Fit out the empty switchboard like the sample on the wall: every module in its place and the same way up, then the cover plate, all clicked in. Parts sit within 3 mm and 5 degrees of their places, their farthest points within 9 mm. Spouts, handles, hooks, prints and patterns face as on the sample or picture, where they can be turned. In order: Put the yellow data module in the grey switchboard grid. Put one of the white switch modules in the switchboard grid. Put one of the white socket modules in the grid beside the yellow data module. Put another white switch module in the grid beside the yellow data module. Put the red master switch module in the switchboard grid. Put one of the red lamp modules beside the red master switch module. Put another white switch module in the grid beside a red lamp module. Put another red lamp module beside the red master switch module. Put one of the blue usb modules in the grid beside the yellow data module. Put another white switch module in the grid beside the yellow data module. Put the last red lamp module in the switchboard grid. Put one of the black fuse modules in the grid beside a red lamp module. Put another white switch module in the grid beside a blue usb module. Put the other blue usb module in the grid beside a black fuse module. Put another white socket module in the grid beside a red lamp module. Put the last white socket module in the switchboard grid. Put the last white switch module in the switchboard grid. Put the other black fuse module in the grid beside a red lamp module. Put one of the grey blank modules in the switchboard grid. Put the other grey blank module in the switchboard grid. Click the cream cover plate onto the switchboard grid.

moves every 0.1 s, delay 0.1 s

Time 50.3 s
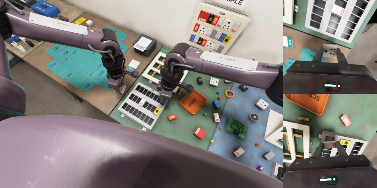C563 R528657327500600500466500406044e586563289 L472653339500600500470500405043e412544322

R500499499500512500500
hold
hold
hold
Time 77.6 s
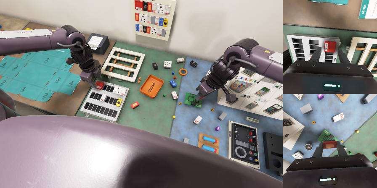C562 R574650326500600500411500454044e613556269 L438659352500600500530500596055e391553306

R448500515e464495535
R448499515
R449499515
R450500514
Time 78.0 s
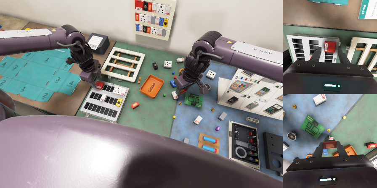C563 R550650333500600500411500454044e598555283 L438658351500600500530500596055e391552306

R452501514
R458503512
R471505508
R485506504
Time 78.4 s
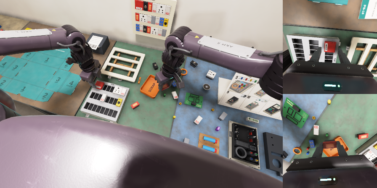C563 R528651340500600500412500453044e581558292 L438658351500600500530500596055e392552306

R495504500
hold
hold
hold
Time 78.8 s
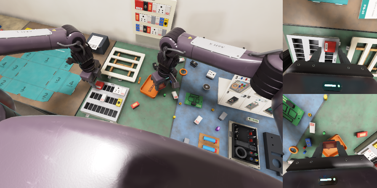C563 R525653341500600500411500453044e576559293 L438658351500600500530500596055e392552306

hold
R500499499
L501499498
L502499498
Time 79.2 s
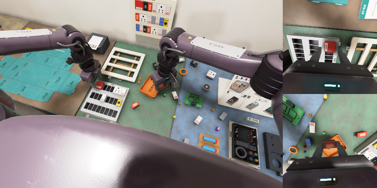C563 R525653341500600500411500453044e576560293 L438658351500600500530500596055e392552306

hold
hold
hold
B500499502
B502498510
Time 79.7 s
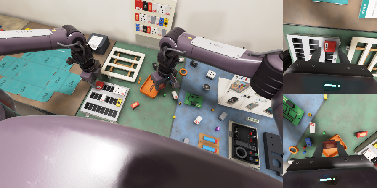C563 R525653341500600500411500453044e576559293 L438658351500600500530500596055e392553306

B504496522
B506494534
B508492543
B510490552
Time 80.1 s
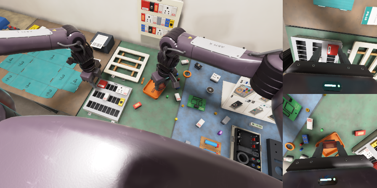C562 R525653341500600500411500453044e576560293 L438658351500600500530500596055e392553306

B511489560
B512488567
B513488572
B514487576
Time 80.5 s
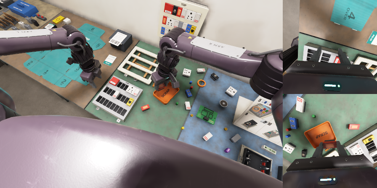C563 R525653341500600500411500453044e576559293 L438658351500600500530500596055e392553306

B514487576
B514487576
B514487574
B513487571
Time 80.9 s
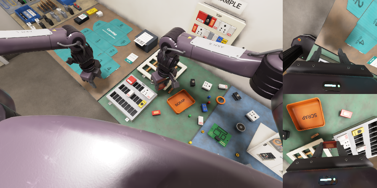C563 R525653341500600500411500453044e576559293 L438658351500600500530500596055e392553306

B512488565
B511490558
B509491550
B507493541
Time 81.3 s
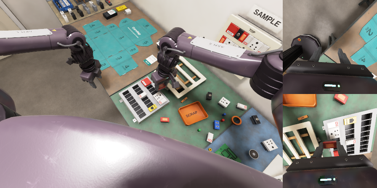C563 R525653341500600500411500453044e576559293 L438658351500600500530500596055e392553306

B505495531
B503496520
hold
hold
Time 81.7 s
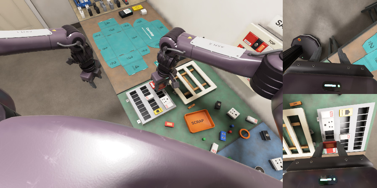C563 R525653341500600500412500453044e576559293 L438658351500600500530500596055e392552306

hold
hold
hold
R501504498
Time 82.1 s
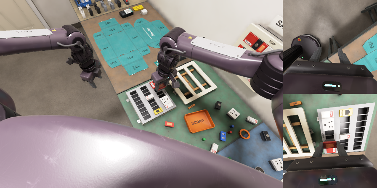C563 R525653341500600500411500453044e576559293 L438658351500600500530500596055e392553306

R502508497
R502509498
R502507498
hold
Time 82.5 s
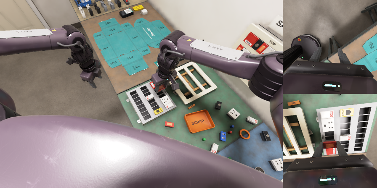C563 R525656341500600500411500453044e576561293 L438658351500600500530500596055e392553306

R500500498
R500499499
hold
R501501498
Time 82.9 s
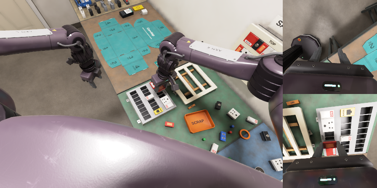C563 R525657341500600500411500453044e576562293 L438658351500600500530500596055e392553306

R501506498500499500500
R502511498
R501511498
R501509498
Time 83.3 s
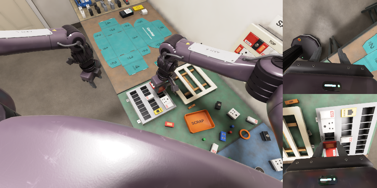C563 R526660340500600500412500453044e575563293 L438658351500600500530500596055e392553306

R501507498
R500506498
R500507499
R501509499
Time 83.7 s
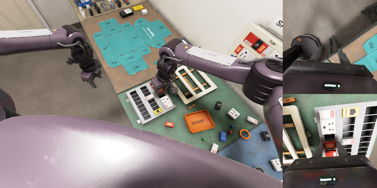C563 R526663340500600500412500453044e574565293 L438658351500600500530500596055e392553306

R500511499
R500512499
R501513499
R501514499
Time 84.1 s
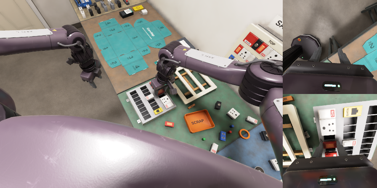C562 R526666341500600500412500453044e573567293 L438658352500600500530500596055e392553307

R501512499
R501511499
R501504499
R501498499
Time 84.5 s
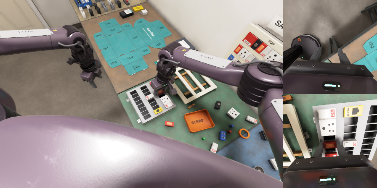C562 R526667342500600500412500453044e572567294 L439658352500600500530500596055e392553308

R501496499
hold
hold
hold
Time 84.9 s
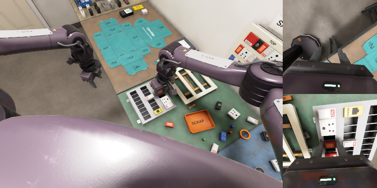C563 R526667340500600500412500453044e573567292 L438658351500600500530500596055e392553306

R500496499500500500512
hold
hold
hold
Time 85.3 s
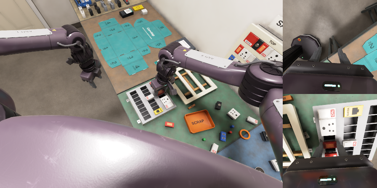C563 R526667340500600500412500453044e573567292 L438658351500600500530500596055e392552306

hold
hold
hold
hold
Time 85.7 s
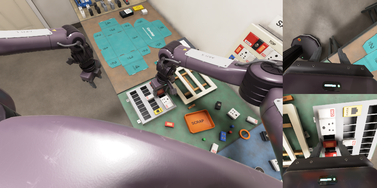C563 R525666340500600500412500453056e573567292 L438658351500600500530500596055e392553306

hold
R501500498
R502501498
R503501498
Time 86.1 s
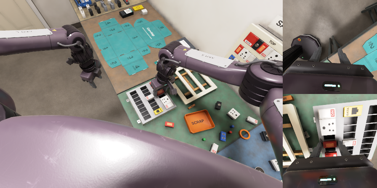C563 R525666340500600500412500453056e573567292 L438658351500600500530500596055e392553306

hold
hold
R501491498 L505495496500503500500
R503482498500502500500 L511492493500506500500
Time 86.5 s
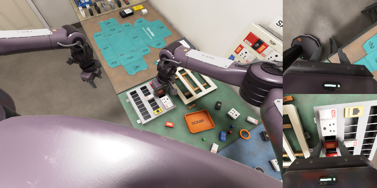C563 R526666340500600500412500453056e574567292 L439658351500600500530500595055e392553306

R517476494500507500500e519486497 L524491486500511500500
R533475488500511500500 L536493478500516500500
R544482485500513501500 L544495473500518500500
R550492483500513501500 L547498472500518500500
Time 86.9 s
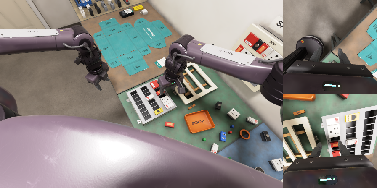C563 R534658338500600500408500461056e584562290 L448656346500600500545500589055e395552308

R552498482500512500500 L547499472500518500500
R551499482500511500500e535496476 L546500472500518500500e530503523
R550499482500511500500e532495475 L546500472500518500500
R551499482499511500500e529496474 L546499472500518500500
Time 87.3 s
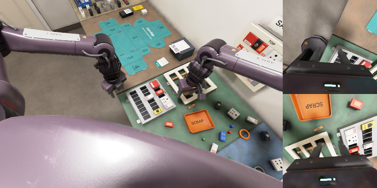C563 R555656331500600500402500479056e601561279 L468655334500600500568500574055e404554317

R552500482499511500500e527496472 L546499471500518500500
R552500482500511500500 L547499472500518500500
R551499482500511500500 L547499472500518500500
R550499482500511500500 L546499472500518500500
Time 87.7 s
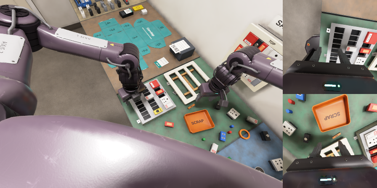C562 R578655324500600500400500496056e614558266 L489655322500600500585500552055e421557326

R550500483500511500500 L545499473500517500500
R550500482500512499500 L546500472500517499500e555497506
R550499482500512499500 L546500472500518499500e559491502
R550499483500511500500 L544500473500519500500e555496497
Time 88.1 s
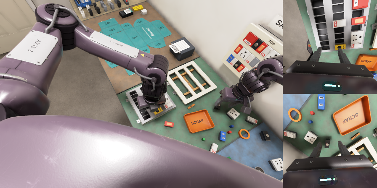C562 R603656315500600500401500516056e622557252 L512655309500600500597500524055e444558330

R550499483500511500500 L542503475500518500500e550503492
R549500483500511499500 L538507477500518500500e545506489
R549501483500512499500 L530513481500517499500e536508488
R548504484500512500500 L521518486500515499500
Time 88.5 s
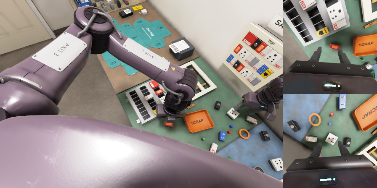C562 R625656308500600500406500533056e625555242 L530658299499600500600501495055e467558327

R541511486500512500500 L511517493500511499500
R533518488500512499500 L503513497500506499500
R519519493500509499500 L499506499500503500500
R506514497500505500500
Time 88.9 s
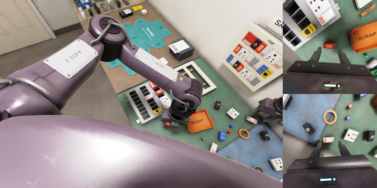C562 R643663303500600500413500549056e626557239 L534665296500600500598500481055e474562324

R500507499
hold
L499500499
hold
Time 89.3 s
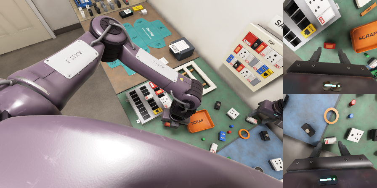C562 R643666302499600500414499552056e625559240 L534665296500600500598500481055e475562324

hold
L499499500
R497498500 L498499500
R496497500
L498499500
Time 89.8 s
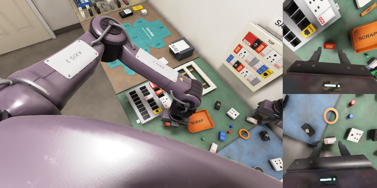C562 R643666303499600500414500552056e625559240 L534665296500600500598500481055e475562324

L498499500
hold
hold
R498507499 L499508500
R497514499 L499516501500499499500
